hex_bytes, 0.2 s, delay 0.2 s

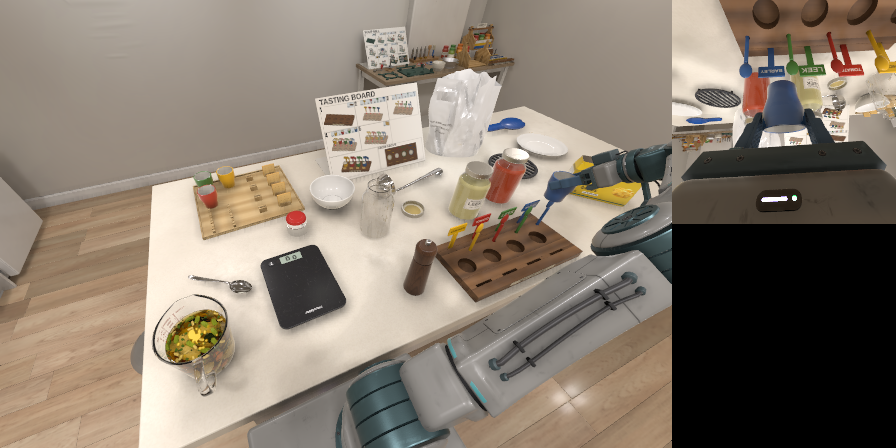R 573 424 592, -32 72 62, -89 -1 -45, 58. Base. Head -24 44. Camera 642, 0 69 72, 100 0 0

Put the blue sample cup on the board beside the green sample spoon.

9A07DD97D8227FF82F911800800800800800
